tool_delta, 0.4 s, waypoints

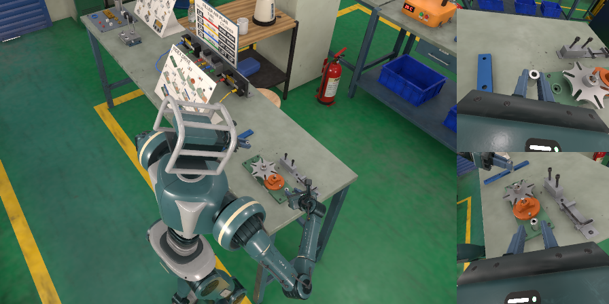R 293 1377 1021, -29 54 79, 94 0 34, 32. L 112 1403 1326, 81 53 24, 28 0 -96, 19. Base. Camera 1467, 1 74 67, 100 -1 0

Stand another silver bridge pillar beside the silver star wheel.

R500500500500499501500 L499566507482500511481 B500500500
